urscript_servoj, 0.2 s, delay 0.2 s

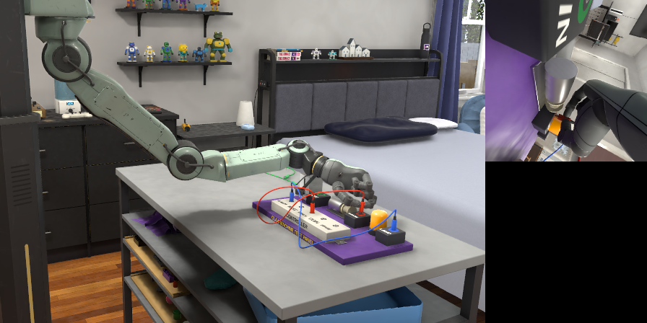R joints 31 41 56 -65 -58 -13, 615 -571 74, -52 -80 -31, 85 -52 -7, 0, tips 22 43 129, 26 66 132, 8 54 76, -14 52 67. Torso joints 534. Base. Camera -614 -1278 536, 70 67 -24, 69 -72 2
servoj([0.5429, 0.7168, 0.9770, -1.1320, -1.0045, -0.2185])
rq_move(255)
set_thumb([0.022, 0.043, 0.129])
set_index([0.026, 0.066, 0.132])
set_middle([0.008, 0.054, 0.076])
set_ring([-0.014, 0.052, 0.067])
set_torso([0.534])
set_base([0.000, 0.000, 0.0000])

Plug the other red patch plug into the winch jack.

servoj([0.5470, 0.7080, 0.9740, -1.1336, -0.9980, -0.2121])
set_thumb([0.026, 0.064, 0.117])
set_index([0.029, 0.045, 0.117])
set_ring([-0.014, 0.052, 0.068])
set_base([0.000, 0.000, 0.0003])
